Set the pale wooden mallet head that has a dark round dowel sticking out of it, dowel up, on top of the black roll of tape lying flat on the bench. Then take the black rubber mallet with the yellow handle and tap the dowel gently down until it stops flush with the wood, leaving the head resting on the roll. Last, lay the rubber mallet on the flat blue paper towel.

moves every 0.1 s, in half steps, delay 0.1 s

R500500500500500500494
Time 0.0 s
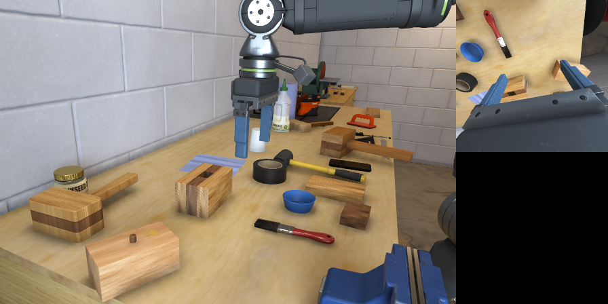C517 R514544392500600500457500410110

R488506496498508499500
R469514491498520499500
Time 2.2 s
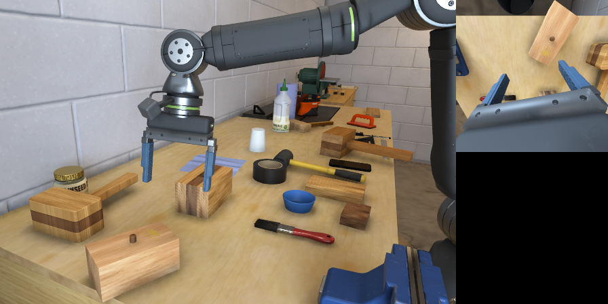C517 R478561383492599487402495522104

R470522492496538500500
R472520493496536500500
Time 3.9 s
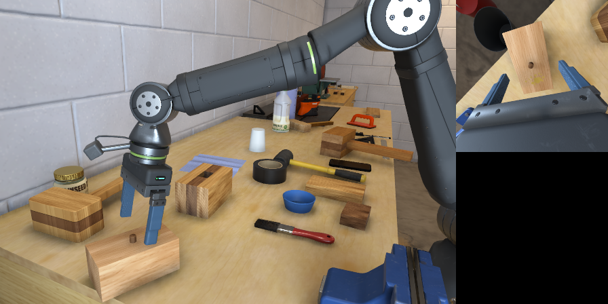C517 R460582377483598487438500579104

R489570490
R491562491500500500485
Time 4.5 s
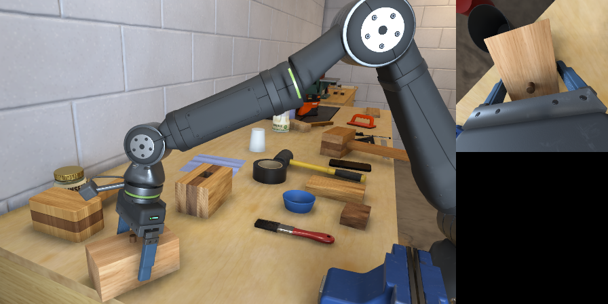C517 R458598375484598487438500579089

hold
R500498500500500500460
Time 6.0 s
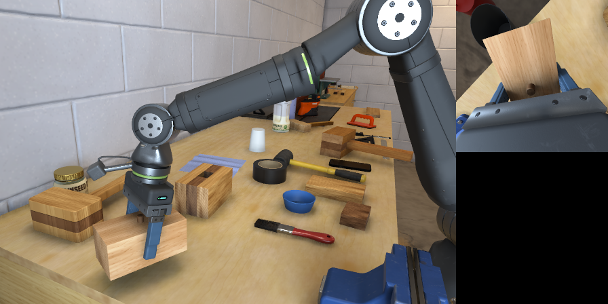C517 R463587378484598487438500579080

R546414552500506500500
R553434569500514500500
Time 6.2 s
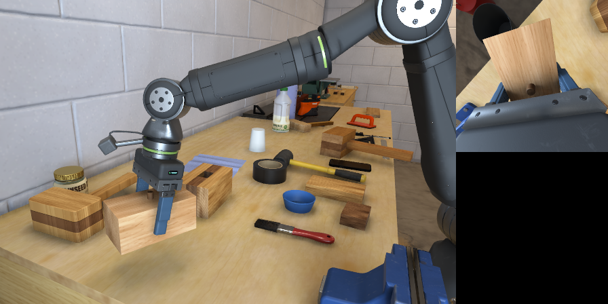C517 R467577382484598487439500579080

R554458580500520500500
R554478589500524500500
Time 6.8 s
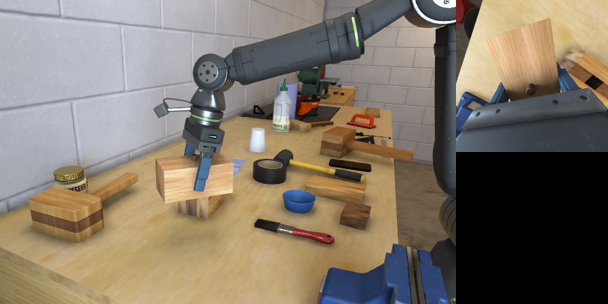C517 R485569410480598491461500592080

R552496597501526498500
R555498596500526500500
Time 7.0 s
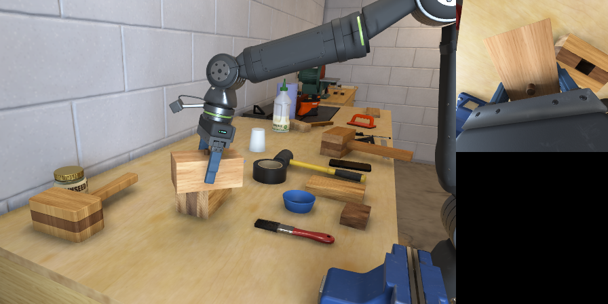C517 R490569420480598494471500596080

R554498594502526501500
R555498596503528499500
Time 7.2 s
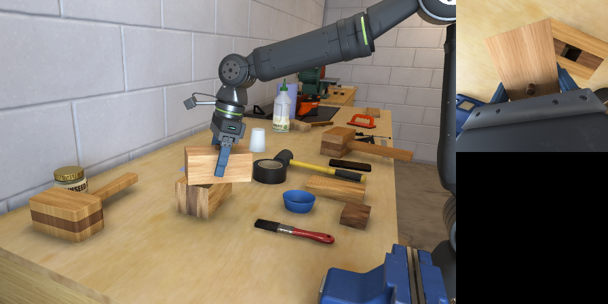C517 R496569430479598495480501598080

R554496598501528498500
R554496598500528500500
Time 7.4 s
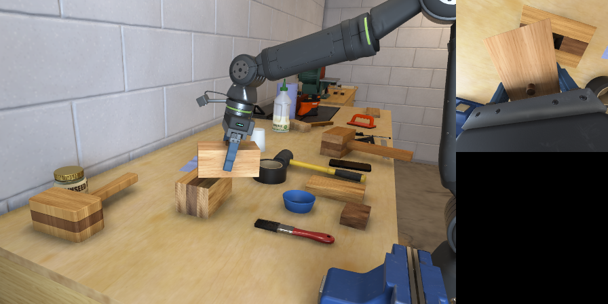C517 R502569440479598498490500600080

R554496598500528500500
R553498596500528500500
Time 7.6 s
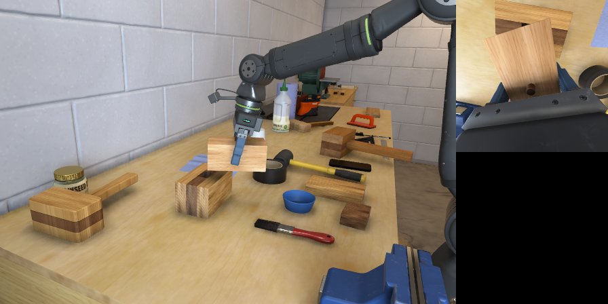C517 R510569453479598500503501600080

R551498595501526498500
R555496596503526499500
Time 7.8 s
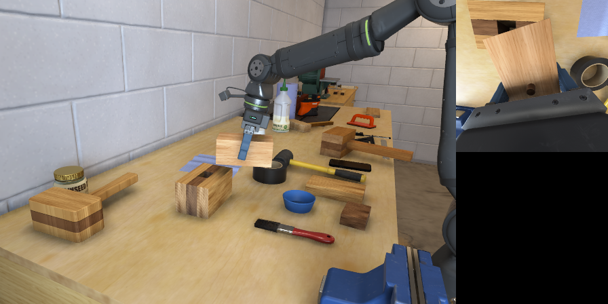C517 R514569461479598502511501599080

R555496596502526501500
R553498596500526500500
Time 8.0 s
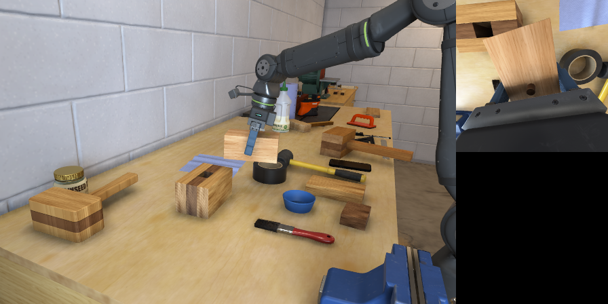C517 R520569471479598504521500598080

R551502595501524498500
R553510591501520498500
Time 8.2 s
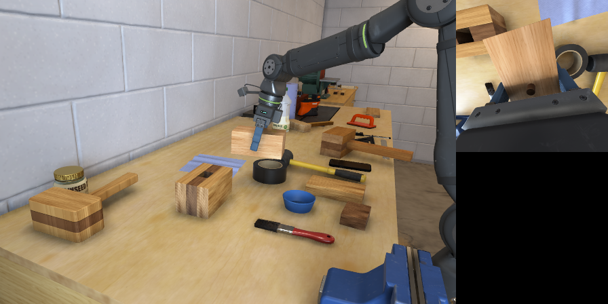C517 R527570484480598506532500595080

R549518585502512501500
R539532571500506500500
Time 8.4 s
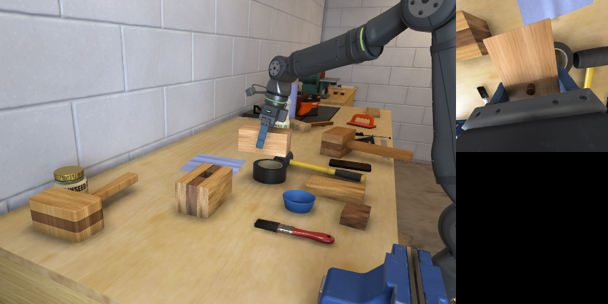C517 R531571491481598507536500593080

R529538550
R518540531
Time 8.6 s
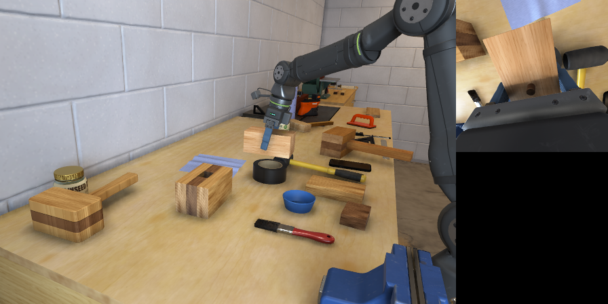C517 R535575498481598507537501593080

R511534519
R504518506
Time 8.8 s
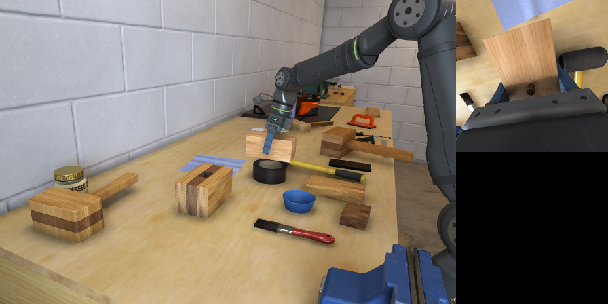C517 R537580501481598507537500593080

R501504503
hold
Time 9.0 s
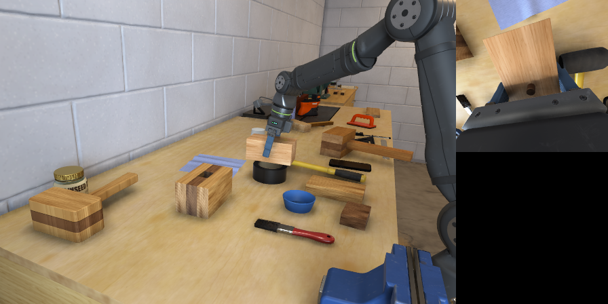C517 R537582501481598507537500593080

hold
R500508500
R500522500
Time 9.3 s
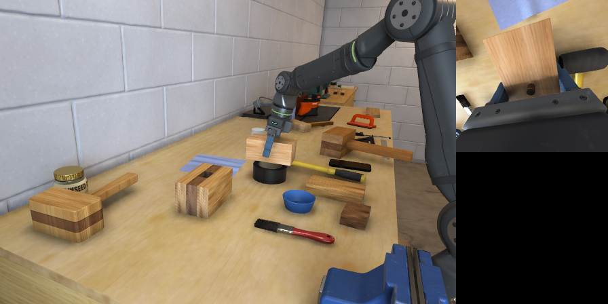C517 R537582501481598508537500593080

R500524500
R500516500
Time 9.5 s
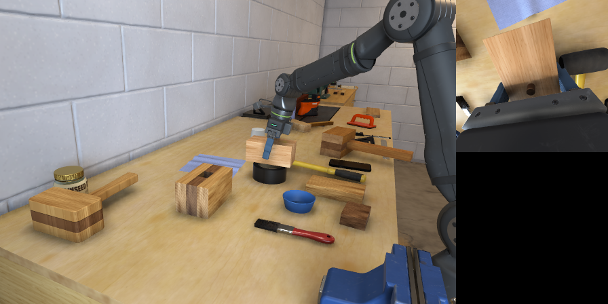C517 R537584501481598508537500593080

R500506500
R500502500500500500524
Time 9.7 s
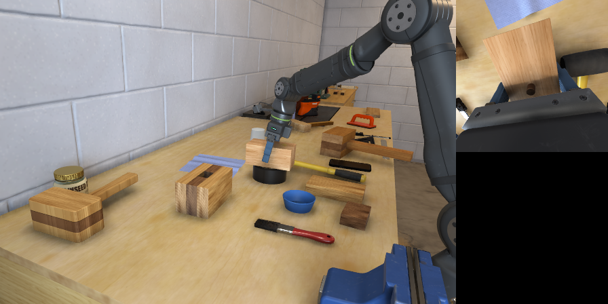C517 R537586501481598508537500593080

hold
hold
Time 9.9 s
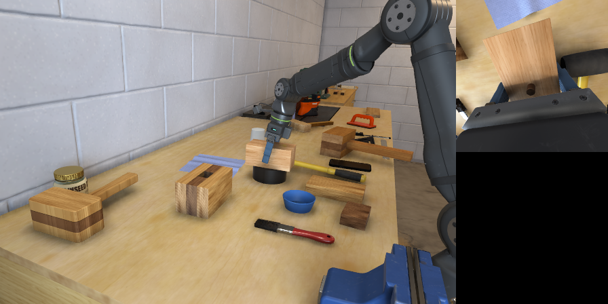C517 R537587502481598508537500593080

hold
hold
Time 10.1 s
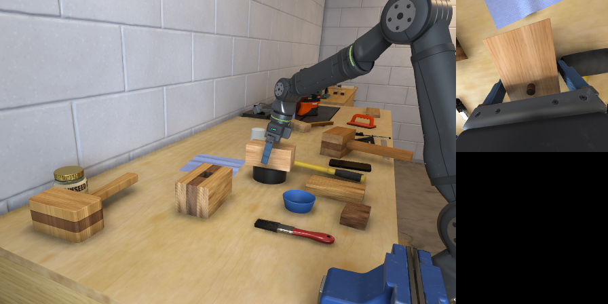C517 R537587502481598508537500593104

hold
R505476498
R512448495
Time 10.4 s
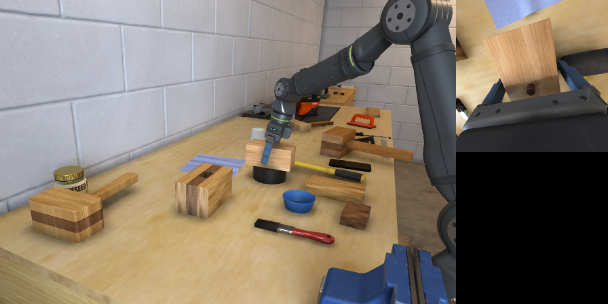C517 R537587502481598508537500593104

R519422494502500501500
R524416496501500503500
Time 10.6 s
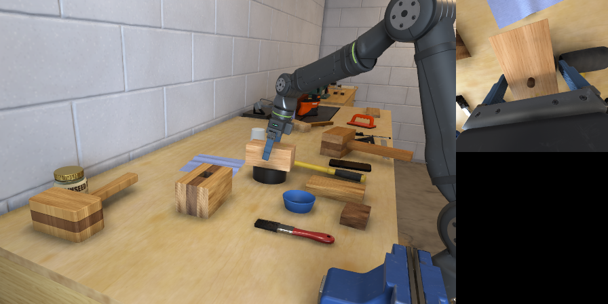C517 R538581501481598508537500593104

R544424506502502505500
R565448517505504509500
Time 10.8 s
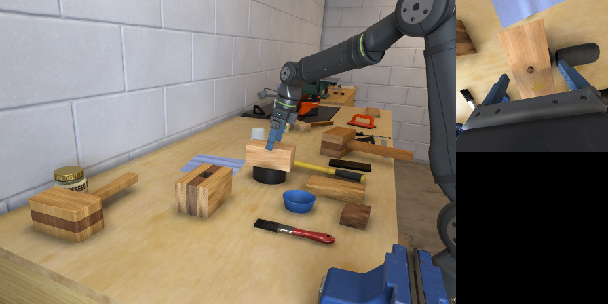C517 R541572501480598508537500593104

R582476527505504512500
R589502533505504512460
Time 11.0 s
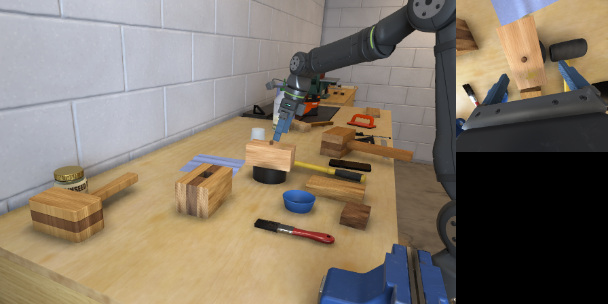C517 R547566502477597510539500592104

R587520536504504511460
R585528535505504512460
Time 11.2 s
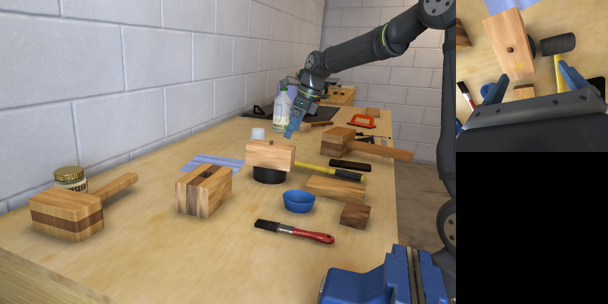C517 R557566506473595512540500592104

R575540537505502512500
R565546536505504509470
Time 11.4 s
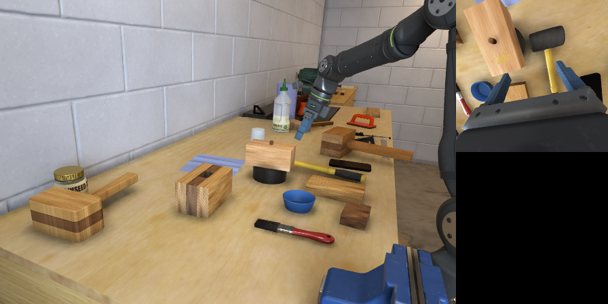C517 R566569509468594514541500591085

R542552532504504506500
R523554525503502504500
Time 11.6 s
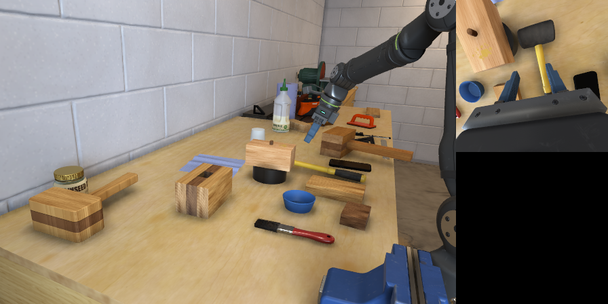C517 R573573513465592516542500591055

R505546516
R496536509
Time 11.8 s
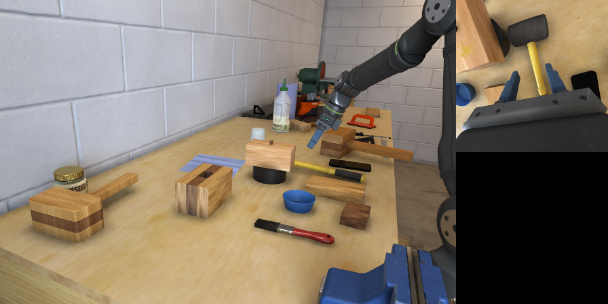C517 R576579516464592517543500590055

R494520504
hold
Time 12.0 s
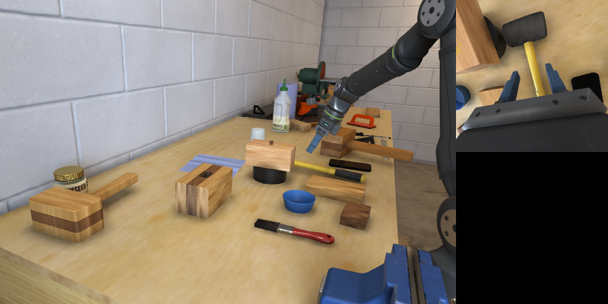C517 R576583517464591517543500590055

R500500500
hold
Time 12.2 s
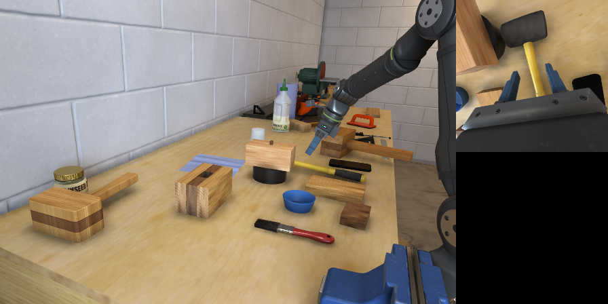C517 R575584517464592517543500590055

R499504502
R488526505
R479548510
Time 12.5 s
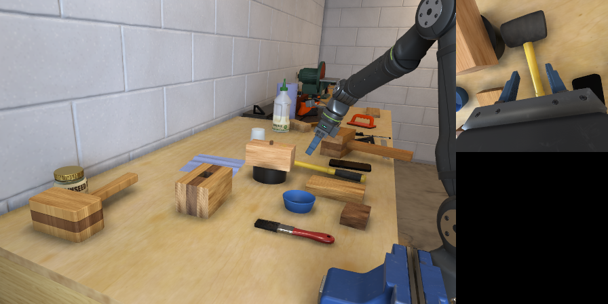C517 R575585517464592517543500590055

R478558509
R480552508501500503477
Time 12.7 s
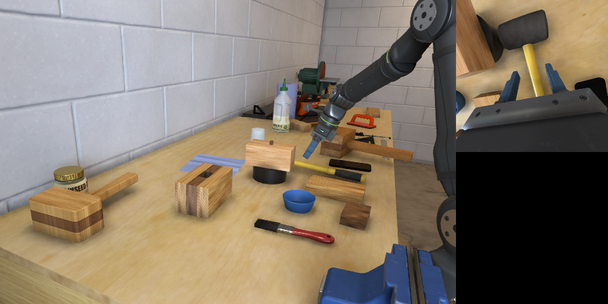C517 R573590518464592517543500590055

R483544507
R486534506500500500500
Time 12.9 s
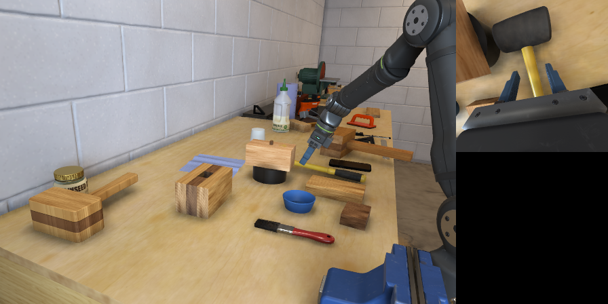C517 R571596519463591518543500590055

R491520505
R497506501
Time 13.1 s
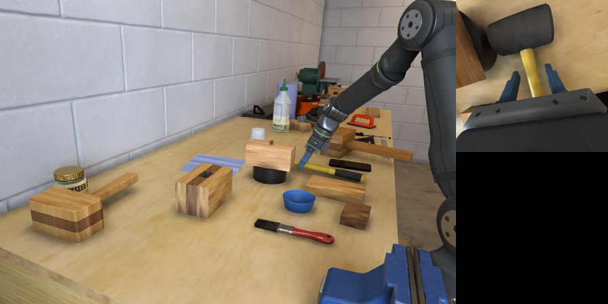C517 R569599520463591518543500590042

hold
R500500500500500500468
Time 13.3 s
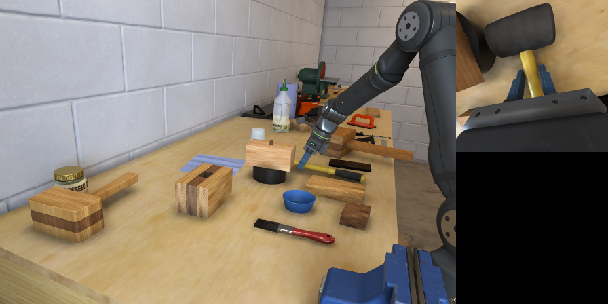C517 R569600520463591517543500590032

R500500500
hold
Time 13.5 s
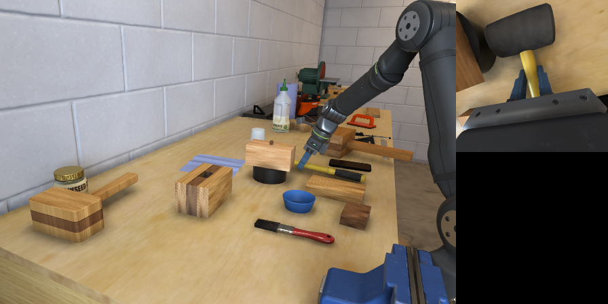C517 R569600520463591518543500590022

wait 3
R500470500
R500440500496502503500
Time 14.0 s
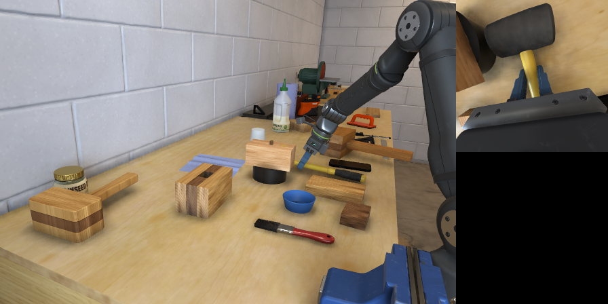C517 R569600520463591518543500590022

R497424496487506509500
R496430494474510516500
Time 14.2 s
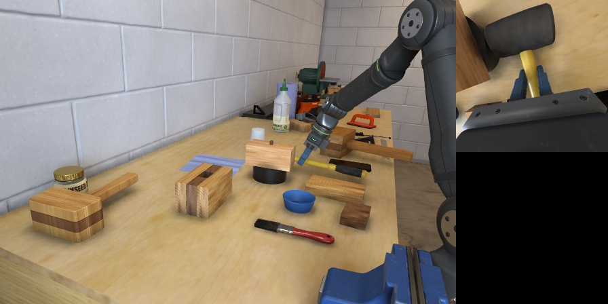C517 R569594520463591517543501590022

R495438493470510521500
R495444493469512522500
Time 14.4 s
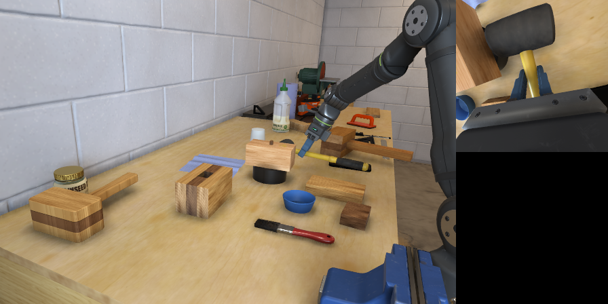C517 R569587519459591510546511588022

R493450492469512522500
R489450490471512523500
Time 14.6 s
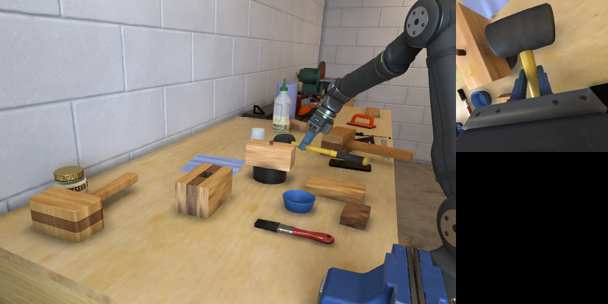C517 R568582519452588501548525584022

R490452488471512523500
R489450486471512523500
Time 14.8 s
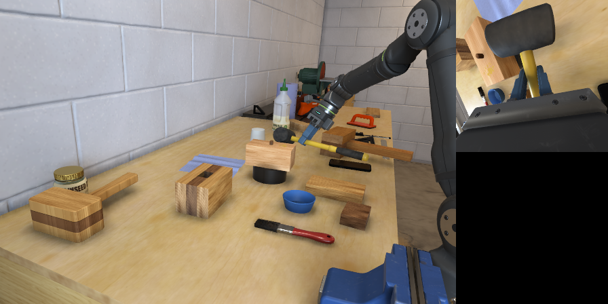C517 R567577518445583494549538578022

R487452487472510524500
R484452483471510526500
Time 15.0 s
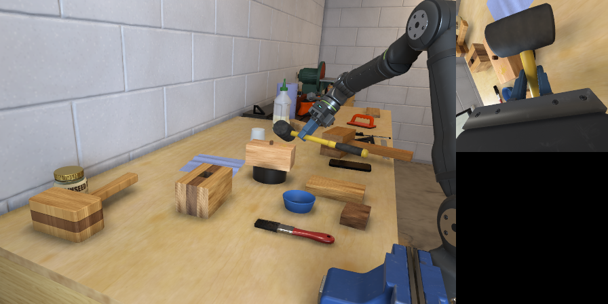C517 R566571516438578488549551571022

R483454480473510527500
R482454478473512527500
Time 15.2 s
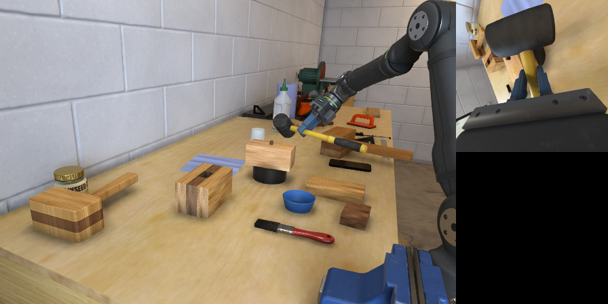C517 R564567514431570482547562563022

R480458477473510527500
R478462476475510528500
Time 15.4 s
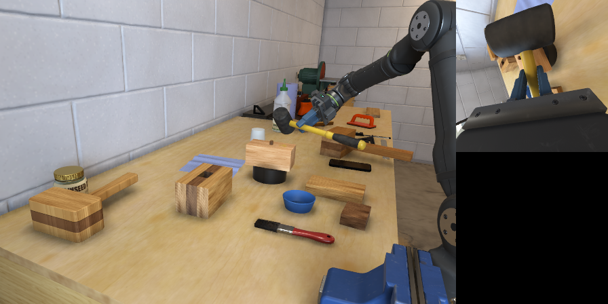C517 R562562512423561479543572554022

R476464472474510530500
R476466468476510530500
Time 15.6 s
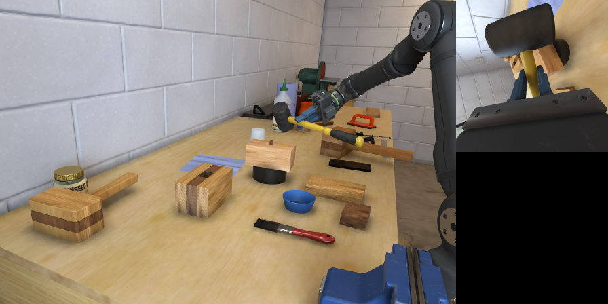C517 R560558509417551477537581545022

R474470467476510530500
R474474467476508530500
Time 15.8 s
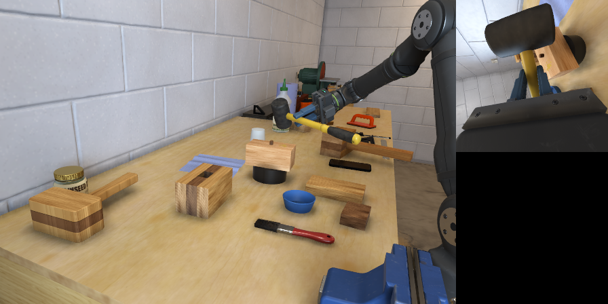C517 R557554506411539476529589536022

R473478469479508530500
R472482466480508532500
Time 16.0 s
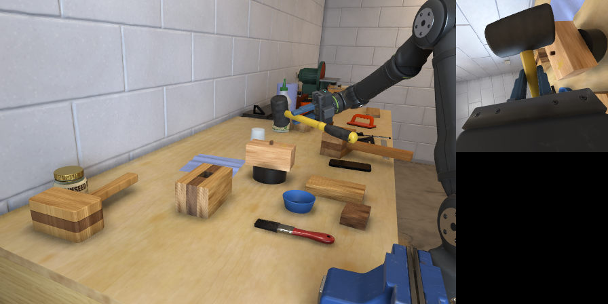C517 R554551502407527476520594527022

R470486461480508532500
R469490458480508530500
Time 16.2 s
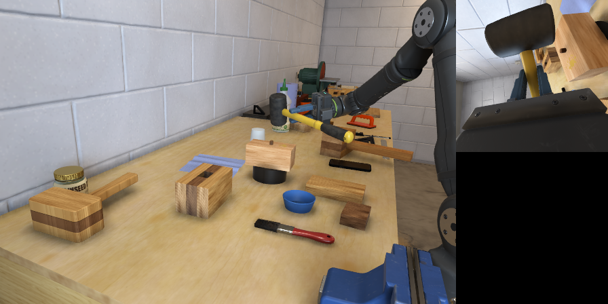C517 R551549499403514478509598519022

R468494457488506521500
R470500461495502511500
